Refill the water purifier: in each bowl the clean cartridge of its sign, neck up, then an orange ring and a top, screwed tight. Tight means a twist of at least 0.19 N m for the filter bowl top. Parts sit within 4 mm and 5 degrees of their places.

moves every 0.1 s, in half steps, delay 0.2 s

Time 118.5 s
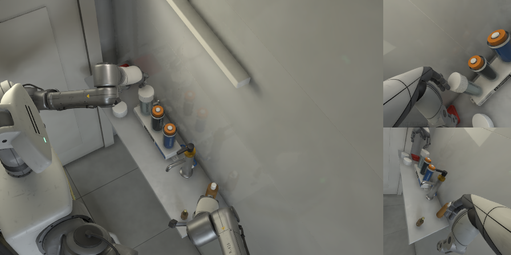C560 R536854370500600500530500595060t512513634i526588635m507589635r489543571e547757275 L473851494485595527413501450063t512491634i524416635m507407636r489457571e381843466

L531504483499498502500i502491500
L526504473i503491500
L512504472
L502504477i503494500
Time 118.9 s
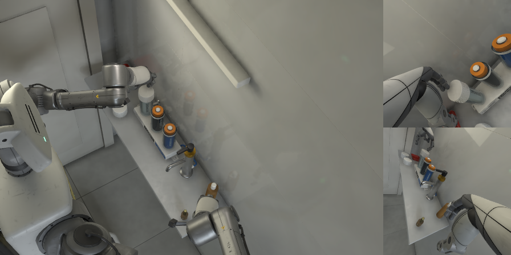C560 R536854370499600500530500595060t512513634i526588635m507589635r489543571e547757275 L480851492485595527414501449066t512491634i524409635m507407636r489457571e389844466

L498504489i503495500
Li503497500
Li503498500
hold
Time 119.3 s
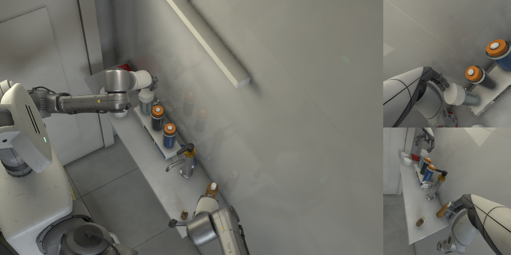C560 R535854370499600500530500595060t512513634i526588635m507589635r489543571e547757275 L480851489485595527414501449068t512491634i525405636m507407636r489457571e389845465

L499504497i503499500
L500504489
L498506480
L490506473i503500500
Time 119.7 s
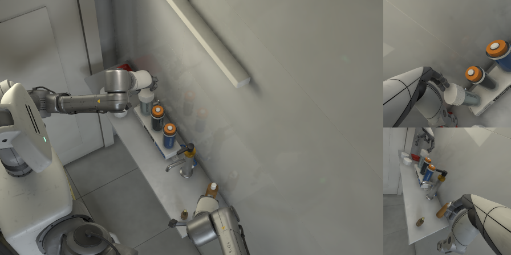C560 R536854370499600500530500595060t512513634i526588635m507589635r489543571e547757275 L480851488485595527414501449068t512491634i526405635m507407636r489457571e389845464

L481506470
L473506476497500501500i502502500e479502493
L464506487i502504500
L460504501i501505500
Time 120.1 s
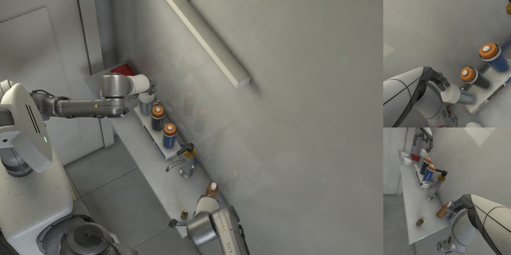C560 R536854370499600500530500595060t512513634i526588635m507589635r489543571e547757275 L477851483486595527414502449070t512491634i527402635m507407636r489457571e387846462

L459506515499498504500i499507500
L469506529i498507501
L479506537i498506501
L492506542
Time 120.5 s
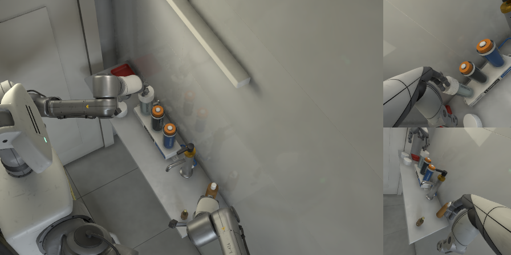C560 R536854370499600500530500595060t512513634i526588635m507589635r489543571e547757275 L471851484485595527415502448068t512491634i528407635m507407636r489457571e380845462

L502506543i499502500
L517506538499498502500i499500500
L526506528i499498500
L533504514499498502500i500496501
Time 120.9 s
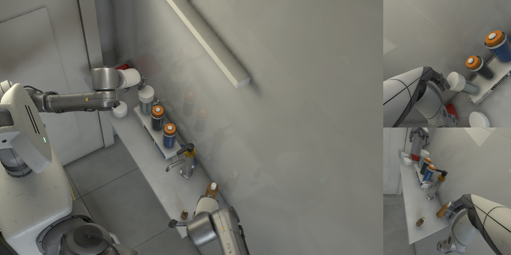C560 R536854370499600500530500595060t512513634i526588635m507589635r489543571e547757275 L471851492485595527415501448065t512491634i526413635m507407636r489457571e380843465

L534504501499498502500i500494501
L529504491i501493501
L517500487i502493500
L510488491496494499500i503493500
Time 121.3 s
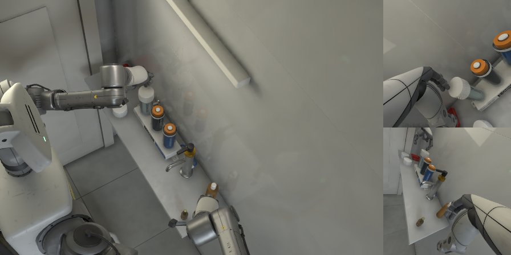C560 R536854370499600500530500595060t512513634i526588635m507589635r489543571e547757275 L478852493484595527415501447065t512491634i524412636m507407636r489457571e386844466

L508474496491488495500i503494500
L518474502487482489500i500499500
L526484505484478486500i499502500
L526504505484476486500
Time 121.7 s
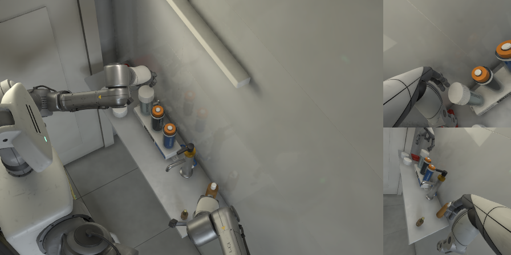C560 R536854370499600500530500595060t512513634i526588635m507589635r489543571e547757275 L481848492486597521420501440069t512491634i527404636m507407636r489457571e392845465

L518518504484476486500i500502500
L506532502484476484500
L497538501484476484500
L495536502488480487500
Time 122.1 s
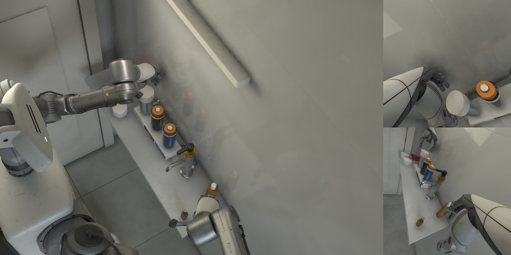C560 R536854370499600500530500595060t512513634i526588635m507589635r489543571e547757275 L485852492494600507431501428068t512491634i526407636m507407636r489457571e397848459

L497530503492488493500
L497518501
hold
hold
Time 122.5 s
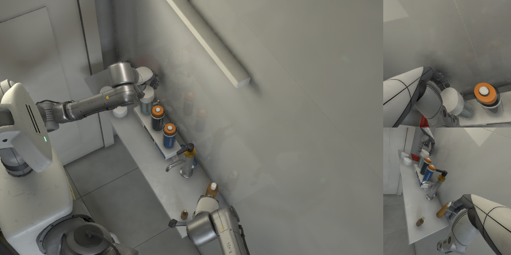C560 R536854370499600500530500595060t512513634i526588635m507589635r489543571e547757275 L485858492500600500439500421068t512491634i526407636m507407636r489457571e395851454

L498498499
Lt500499500m500502500
Lt501496500i500504500m500505500
Lm500505500
Lt501496500i500504500m500505500
Lt501496500i500504500m500506500
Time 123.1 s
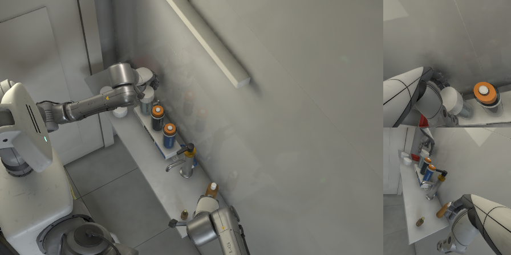C560 R536854370499600500530500595060t512513634i526588635m507589635r489543571e547757275 L485858492500600500438500421063t512489634i526409636m507411636r489457571e395851453

Lt501496500i500505500m500506500
Lt501496500i500505500m500500499
Lt500501500i500502500
L496498499500506500500t500491499i499504499m500506498r500500499
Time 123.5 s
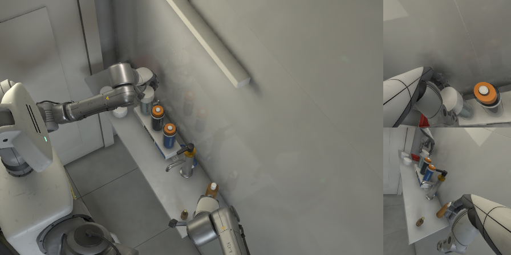C560 R536854370499600500530500595060t512513634i526588635m507589635r489543571e547757275 L485858492500600500438500421055t513485634i526415636m507414635r489457571e395851454

L498498499500528500500t501481498i499509499m499512498r500500497e474488527
L498498499501554498500t502473495i499513498m499515497
L496498499501572498500t502474495i499513498r500500497
L496498499498580499500t502473495i499514498m500515497r500500497
L497498501498578499500t502474495r500500497
